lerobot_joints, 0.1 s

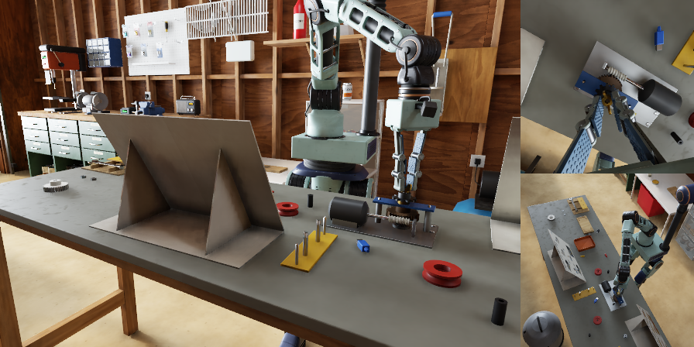R joints -7 41 42 91 -31 59 -162, 465 315 114, 0 0 -100, 64 -77 0, 18. Torso joints 366. Base. Camera 1313 361 322, -87 -43 -24, -44 90 0
{"j1.pos": -7.2, "j2.pos": 41.1, "j3.pos": 41.9, "j4.pos": 91.2, "j5.pos": -30.7, "j6.pos": 59.4, "j7.pos": -161.7, "grip.pos": 13, "t1.pos": 366.5, "forward.pos": 0.0, "left.pos": 0.0, "turn_left.pos": 0.0}

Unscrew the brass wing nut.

{"j1.pos": -6.6, "j2.pos": 41.5, "j3.pos": 42.6, "j4.pos": 90.8, "j5.pos": -30.7, "j6.pos": 59.8, "j7.pos": -163.9, "grip.pos": 0, "t1.pos": 366.6, "forward.pos": 0.0, "left.pos": 0.0, "turn_left.pos": 0.0}
